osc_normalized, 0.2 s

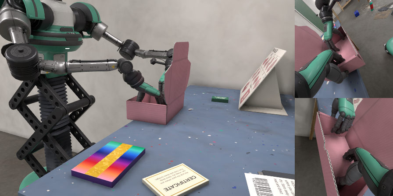R 560 -89 797, 2 0 -100, 72 70 1, 70, tips 15 3 124, 21 88 126, 4 89 125, -12 89 122, -27 92 108. L 563 80 815, 2 -7 -100, -4 100 -7, 17, tips 16 -31 122, 22 -62 127, 4 -64 125, -13 -64 121, -27 -68 109. Base. Camera 890 -914 1089, -37 89 -25, 92 38 1

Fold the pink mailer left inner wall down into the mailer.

[0.000, 0.000, 0.000, 0.000, 0.000, 0.000, -0.41, 0.000, 0.000, 0.000, 0.000, 0.000, 0.000, 0.000, 0.000, 0.000, 0.000, 0.000, 0.000, 0.000, 0.000, 0.000, 0.002, 0.005, 0.006, -0.048, 0.002, -0.008, 1.00, 0.000, 0.000, 0.000, 0.000, 0.000, 0.000, 0.000, 0.000, 0.000, 0.000, 0.000, 0.000, 0.000, 0.000, 0.000, 0.000, 0.000, 0.000]
